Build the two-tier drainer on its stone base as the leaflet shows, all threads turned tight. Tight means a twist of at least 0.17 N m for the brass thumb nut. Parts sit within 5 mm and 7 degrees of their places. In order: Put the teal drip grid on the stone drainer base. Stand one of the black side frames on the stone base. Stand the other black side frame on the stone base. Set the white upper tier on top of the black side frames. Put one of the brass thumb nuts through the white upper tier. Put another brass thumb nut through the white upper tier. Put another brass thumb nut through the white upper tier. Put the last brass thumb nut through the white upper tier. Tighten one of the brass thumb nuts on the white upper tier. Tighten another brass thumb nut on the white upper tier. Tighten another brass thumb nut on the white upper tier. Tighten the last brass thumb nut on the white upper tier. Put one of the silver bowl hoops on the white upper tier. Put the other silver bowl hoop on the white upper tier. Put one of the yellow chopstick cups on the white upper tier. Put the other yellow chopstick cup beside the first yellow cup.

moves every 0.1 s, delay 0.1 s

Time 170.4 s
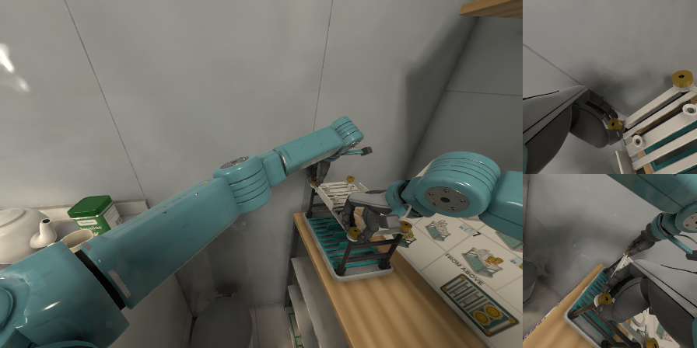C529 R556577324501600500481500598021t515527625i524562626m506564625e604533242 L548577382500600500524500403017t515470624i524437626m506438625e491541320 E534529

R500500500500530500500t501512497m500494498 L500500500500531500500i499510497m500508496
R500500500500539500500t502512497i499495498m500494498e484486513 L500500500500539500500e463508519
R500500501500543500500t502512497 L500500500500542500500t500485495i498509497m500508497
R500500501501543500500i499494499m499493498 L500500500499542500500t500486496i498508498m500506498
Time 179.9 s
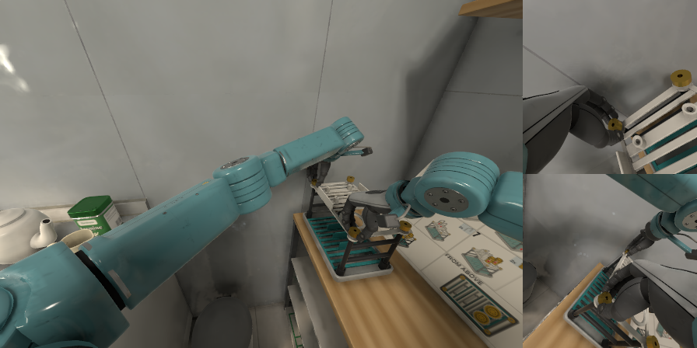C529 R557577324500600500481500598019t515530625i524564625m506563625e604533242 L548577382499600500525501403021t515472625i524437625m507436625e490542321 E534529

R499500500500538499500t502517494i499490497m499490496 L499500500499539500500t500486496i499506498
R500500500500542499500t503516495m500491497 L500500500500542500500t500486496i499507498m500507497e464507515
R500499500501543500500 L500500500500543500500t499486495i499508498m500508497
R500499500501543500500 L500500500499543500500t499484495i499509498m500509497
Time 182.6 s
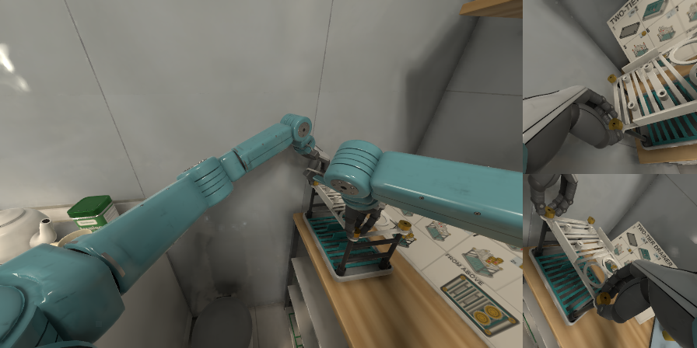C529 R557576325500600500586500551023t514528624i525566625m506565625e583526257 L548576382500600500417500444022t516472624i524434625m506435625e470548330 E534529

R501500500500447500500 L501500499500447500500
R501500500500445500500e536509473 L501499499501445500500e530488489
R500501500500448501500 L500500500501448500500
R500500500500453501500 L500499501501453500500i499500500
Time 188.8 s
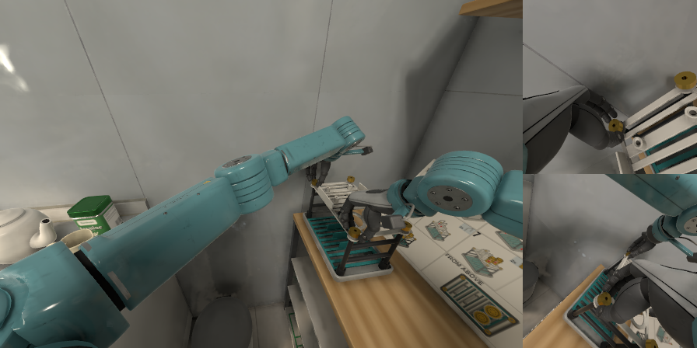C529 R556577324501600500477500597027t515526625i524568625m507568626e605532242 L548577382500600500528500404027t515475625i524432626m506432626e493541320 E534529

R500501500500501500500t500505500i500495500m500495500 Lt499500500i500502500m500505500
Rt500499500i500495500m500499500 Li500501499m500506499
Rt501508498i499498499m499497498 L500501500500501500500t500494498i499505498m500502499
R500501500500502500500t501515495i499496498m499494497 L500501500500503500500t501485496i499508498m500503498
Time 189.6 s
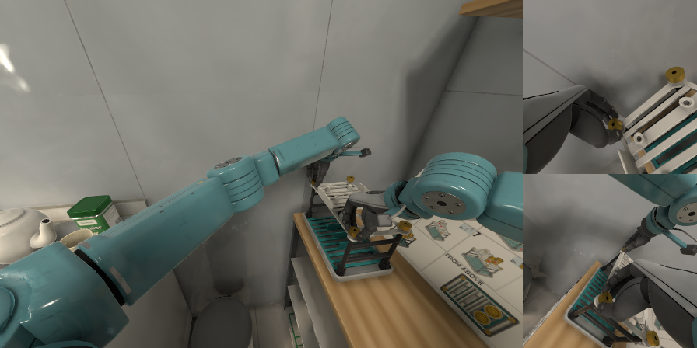C529 R556577324500600500488500599017t515531624i524563625m506563625e604531242 L548577381500600501517501401017t515470624i524438626m507438625e486543324 E534529

R500500501500542500500i498491497m500491497 L500500500500542500500t502483495i498510497m499507497
R500500501500543500500e473488520 L500500500500543500500t502482495i498511497m500507497
R501500500500543500500 L500500500499542500500t502480494i498512496
R501500500500543500500 L500500500499542500500
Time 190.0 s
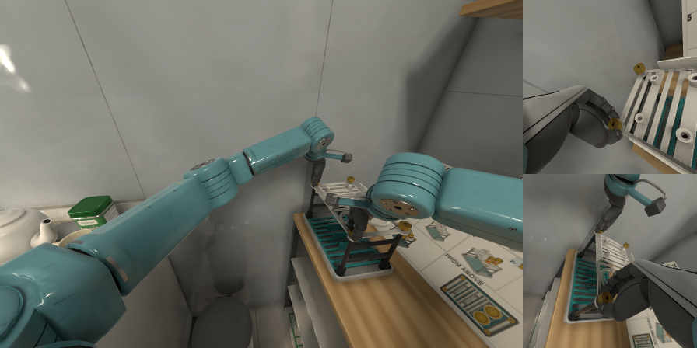C529 R556578324500600500549500587016t514531624i524562625m506563625e595527249 L548578382499600501455500411017t515470624i524438626m506439625e472547330 E534529

R500500500500543500500 L500500501500543500500t502481494
R500500500500540500500 L500500501500540500500
R500500500500525499500 L500500500500525500500
L500500499500510500500
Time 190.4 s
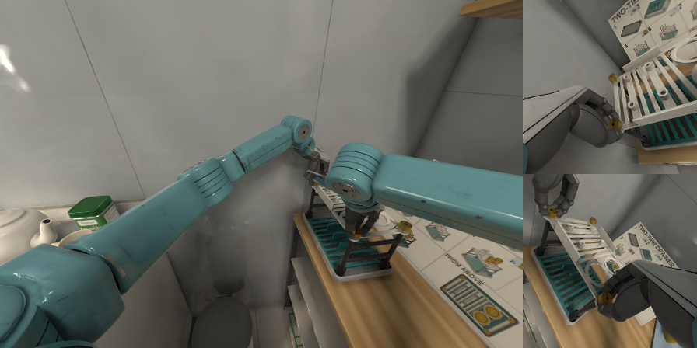C529 R557578324500600500587500549016t514531624i524562625m506563625e581527258 L548578382500600500416500446016t515470624i525438626m506439625e471548330 E534529

R501500499500501500500
hold
R500500500
Rt503514496i499494498m500494498 Lt502485496i498509497m500505498
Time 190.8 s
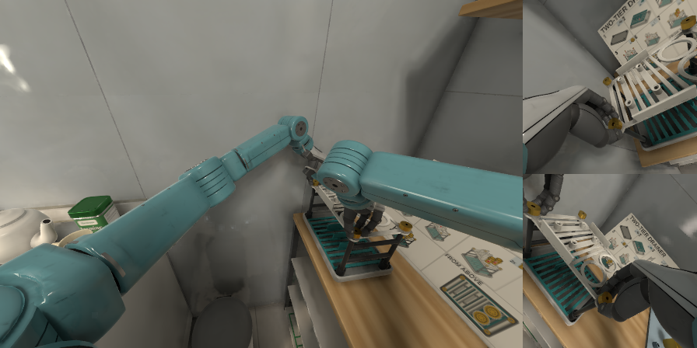C529 R557578324500600500594500535016t514531624i524562625m506563625e579527259 L548578382500600500408500460016t515470624i525438626m506439625e472547330 E534529

Rt501505499i500498499m500498499 Lt501495499i499503499m500502499
Rt500499500i500501500m500501500 L500500500500499500500t500501500i500499500m500499500
R500499500500498500500t500499500i500501500m500501500 L500499500500498500500t500501500i500499500m500499500
R500498500500495500500t500499500i500502500m500502500e504495497 L500498500500495500500t500502500i500498500m500498500
R500498500500488500500t500498500i500503500m500502500e510495494 L500498500500488500500t500502500i500498500m500498500
R500499500500479500500t500495500i500506500m500506500 L500499500500479500500t500505500i500493500m500494500e492499502
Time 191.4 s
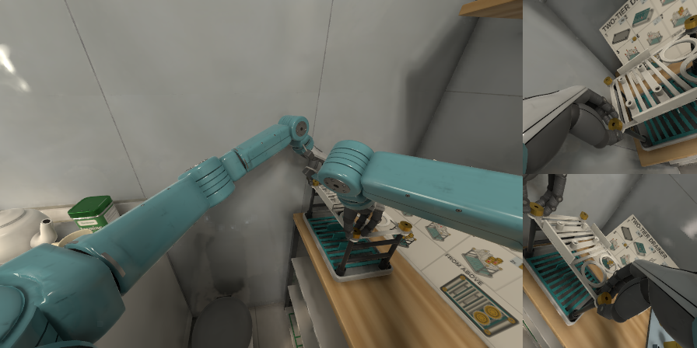C529 R556577324500600500592500539021t514528625i525564625m506564625e580526258 L548577381500600500410500457021t515472625i525436626m506437625e471547330 E534529

R501500500500465500500t501494499i499505500 L500500500500465501500t500505500i499493500m500494500
R501500500500453500500t501496500 L500500500500453501500
R501500500500446500500e540506473 L501500500500447500500t500501500i499498500
R500500500500445501500i500501500 L501499500501445499500i500500499
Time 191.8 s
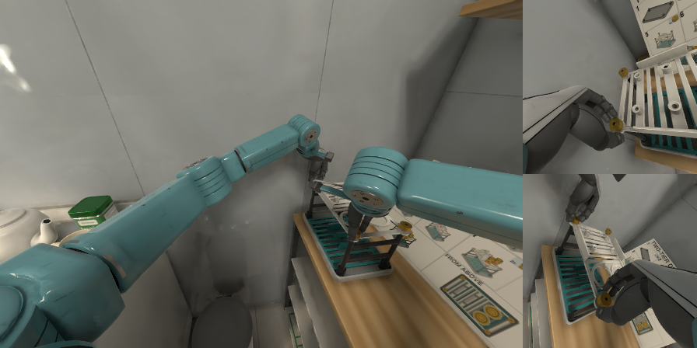C529 R557577324501600500571500570030t514524624i524569625m506570625e591526252 L548577382499600500432499426031t515476625i525430626m506431625e471547330 E534529

R500500500500449501500e528510477 L500499500501448499500
R500500500500454500500 L501499500501453500500
R500500500500463500500 L500500500500462500500
R500500500500479501500 L500501499500479501500
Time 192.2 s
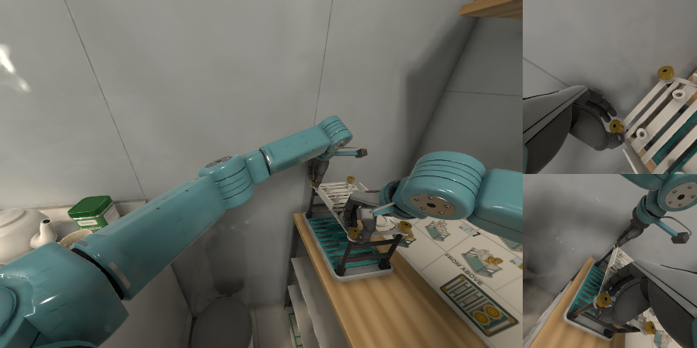C529 R557577324501600500503500600032t515523625i524570625m506570625e603530243 L548577382500600500502500400032t515477625i524430625m506430625e486543324 E534529

hold
hold
hold
R501502500t500506500i500496500m500495500 L500501500t500494500i500504500m500504500
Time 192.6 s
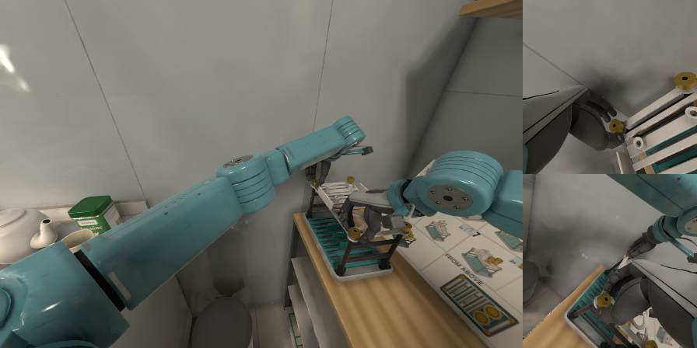C529 R557577324500600500476500597032t515523625i524570625m506570625e605532242 L548577382499600500528501404032t515477625i524429625m506430625e493540319 E534529

R500503500 L500503500m500505500
R500502500t500506500i500496500m500495500 Lt500494500i500504500m500505500
R500501500500501500500t500505500i500496500m500495500 Lt500494499i500504500m500505500
Rt500505500i500496500m500495500 L500500500500501500500i500504500m500505500
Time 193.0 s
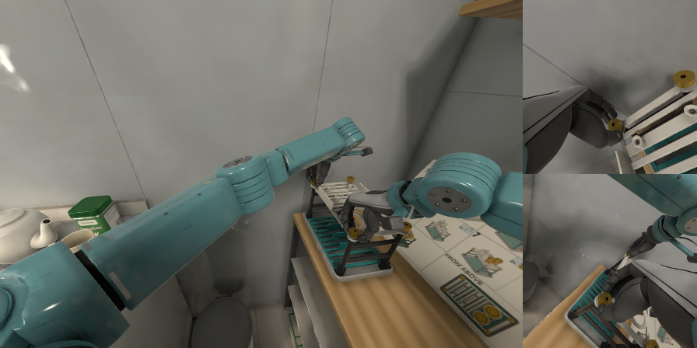C529 R557578324500600500477500597023t515528625i524567625m506566626e605533241 L548578382499600500528501404023t515472625i524433625m506434625e493541319 E534529

Rt501500500i500496501m500499500 Lt500497500i500504500m500505500
Rt500502499i500501500m500498499 Lt500498499i499501500m500501499
R500500500500503500500t501509497i499498499m500496498 L500500500500502500500t501490497i499503499m500503498
R500500500500511500500t501517495i499495498m500493497 L500500500500510500500t502483494i498506498m500506497
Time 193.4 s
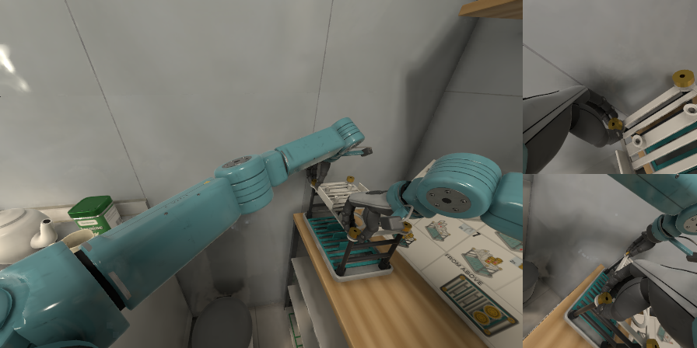C529 R557578324500600500478500597020t515528625i524564626m506564626e605533242 L548578382499600500527501404018t515470625i524436625m506438626e493541320 E534529

R500500501500520500500t502520494i499492497m500491496 L500500500500520500500t502481494i499508498m500508497
R499500500500530499500i499492497m500490496 L500500500499531499500m500509497
R500500500500538500500e483485514 L500500500499539500500t501484495e461508519
R500500500500542500500 L500500500499542500500i498509497
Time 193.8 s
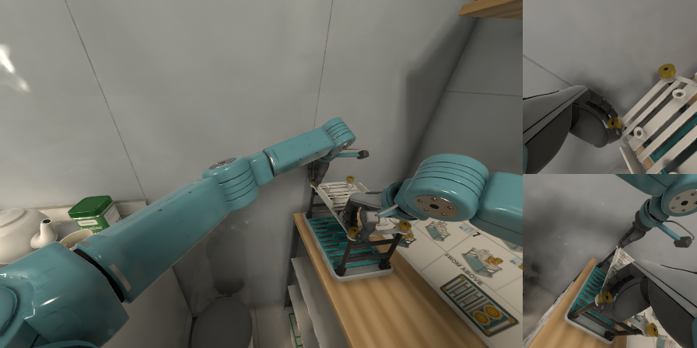C529 R557578324501600500505500600017t515531624i524564625m506563625e602530243 L548578382500600500500500400016t516468624i524436625m506437625e483544325 E534529

R500499500500543500500 L500500500500543500500
R500499501500543500500 L501500500500543500500
R500500501501543500500e467495522 L500500500499542500500
R500500500501543500500 L500500500499542500500
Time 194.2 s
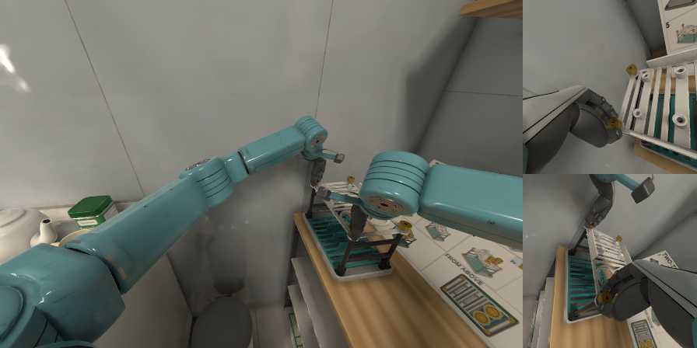C529 R557578324500600499562500579017t514531624i524563625m507563625e592526251 L548578382499600501442500419016t516468624i524436625m506438625e470547330 E534529

R500500500500540500500 L500500500500540500500
R500500500500525500500 L500500500500526499500
R500500500500509499500 L500500500500510500500
hold
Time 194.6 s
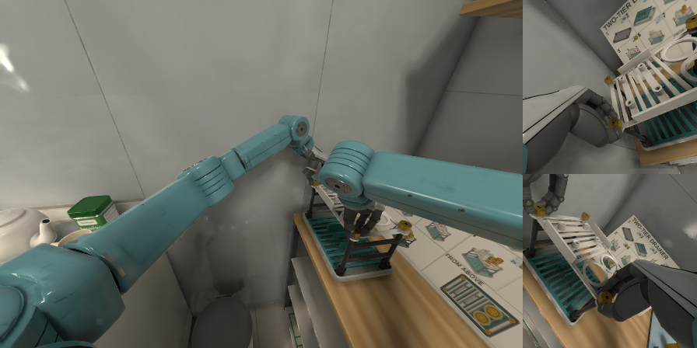C529 R556577324500600500592500539017t514531624i524563625m507563625e580526259 L548577381500600500410500456016t516468624i523436625m506438625e471547330 E534529

R500500500500500500500 Lt500483495i499507498
Rt502514496i499494499m499493497 L500500500t500487496i499506498m500506497
Rt501505499i500498500m500497499 Lt500496499i500502499m500502499
R501500500500499500500t500499500i500501500m500501500 Lt500501500i500499500m500499500
R501499500500498500500t500499500 L500499500500498500500t500501500i500499500m500499500
